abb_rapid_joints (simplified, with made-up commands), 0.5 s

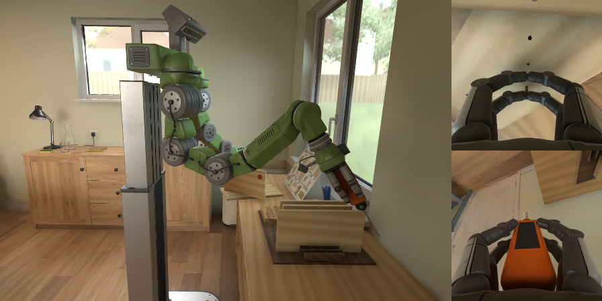R joints 25 -3 66 71 45 -122 -52, 581 -419 1106, 54 -20 -82, 34 94 0, 28, tips 18 -21 144, 18 23 145, -18 27 146, -18 -24 145. L joints 49 18 24 42 29 -98 -49, 409 577 761, 2 4 -100, -87 50 0, 0, tips 19 8 130, 18 -6 130, -18 -8 131, -18 8 131. Torso joints 756. Base. Camera 235 -1094 1362, 0 98 -20, 100 0 1
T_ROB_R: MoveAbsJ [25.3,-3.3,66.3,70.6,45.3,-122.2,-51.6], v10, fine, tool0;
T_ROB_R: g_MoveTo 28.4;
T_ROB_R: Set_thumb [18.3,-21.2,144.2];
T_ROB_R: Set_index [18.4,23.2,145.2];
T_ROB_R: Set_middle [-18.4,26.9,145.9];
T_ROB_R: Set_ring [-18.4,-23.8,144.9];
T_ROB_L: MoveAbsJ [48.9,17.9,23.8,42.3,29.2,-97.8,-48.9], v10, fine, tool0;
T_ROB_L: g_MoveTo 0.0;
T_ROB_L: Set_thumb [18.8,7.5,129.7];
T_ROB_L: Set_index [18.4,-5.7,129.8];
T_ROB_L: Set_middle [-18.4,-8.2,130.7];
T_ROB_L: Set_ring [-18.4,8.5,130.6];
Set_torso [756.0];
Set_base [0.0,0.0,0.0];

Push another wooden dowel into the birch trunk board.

T_ROB_R: MoveAbsJ [25.3,-3.4,66.4,70.6,45.4,-122.4,-51.5], v10, fine, tool0;
T_ROB_R: g_MoveTo 13.7;
T_ROB_R: Set_thumb [17.7,13.8,125.2];
T_ROB_R: Set_index [22.4,-26.8,112.2];
T_ROB_R: Set_middle [-14.4,-25.1,114.9];
T_ROB_R: Set_ring [-14.4,25.2,114.9];
T_ROB_L: MoveAbsJ [49.0,18.5,23.1,41.7,28.9,-97.0,-49.3], v10, fine, tool0;
T_ROB_L: Set_thumb [18.8,8.5,129.7];
T_ROB_L: Set_index [18.4,-5.7,128.8];
T_ROB_L: Set_middle [-18.4,-6.2,129.7];
T_ROB_L: Set_ring [-18.4,6.5,129.6];
Set_base [0.0,0.2,0.0];
